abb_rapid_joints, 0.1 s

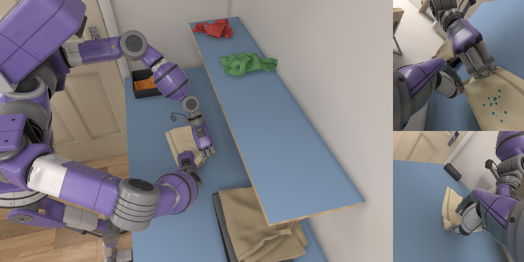R joints 106 34 -134 84 24 26 35, 482 -52 802, 17 33 -93, 0 94 34, 35, tips 15 22 124, 21 72 126, 4 72 125, -12 72 122. L joints 116 10 -139 69 -3 16 82, 568 -26 829, 21 -2 -98, -7 100 -4, 0, tips 16 -41 124, 21 -53 123, 4 -55 125, -13 -61 122. Torso joints 452. Base. Camera 416 -625 1700, 13 64 -76, 97 -23 -3
T_ROB_R: MoveAbsJ [106.4,34.3,-133.6,83.7,24.1,26.1,34.7], vmax, fine, tool0;
T_ROB_R: g_MoveTo 35.0;
T_ROB_R: Set_thumb [15.3,21.7,124.3];
T_ROB_R: Set_index [21.2,71.7,125.6];
T_ROB_R: Set_middle [3.9,71.7,124.9];
T_ROB_R: Set_ring [-12.5,71.7,121.8];
T_ROB_L: MoveAbsJ [115.9,10.0,-139.4,69.5,-2.5,16.4,81.9], vmax, fine, tool0;
T_ROB_L: g_MoveTo 0.0;
T_ROB_L: Set_thumb [15.5,-40.5,123.7];
T_ROB_L: Set_index [21.4,-53.4,122.7];
T_ROB_L: Set_middle [4.4,-54.9,125.4];
T_ROB_L: Set_ring [-12.8,-60.6,121.7];
Set_torso [452.4];
Set_base [0.0,0.0,0.0];

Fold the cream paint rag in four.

T_ROB_R: MoveAbsJ [103.9,35.4,-130.6,81.5,20.2,28.2,37.1], vmax, fine, tool0;
T_ROB_R: g_MoveTo 34.7;
T_ROB_R: Set_thumb [15.5,21.5,124.2];
T_ROB_R: Set_index [21.2,72.2,125.7];
T_ROB_R: Set_middle [3.9,71.9,124.9];
T_ROB_R: Set_ring [-12.4,71.1,122.0];
T_ROB_L: MoveAbsJ [115.6,10.0,-139.3,69.2,-2.6,16.5,81.8], vmax, fine, tool0;
T_ROB_L: Set_thumb [18.3,-50.2,120.4];
T_ROB_L: Set_index [20.2,-41.6,116.9];
T_ROB_L: Set_middle [4.3,-54.8,125.4];
T_ROB_L: Set_ring [-12.8,-60.5,121.7];
Set_torso [453.4];
Set_base [-0.1,-0.2,0.0];
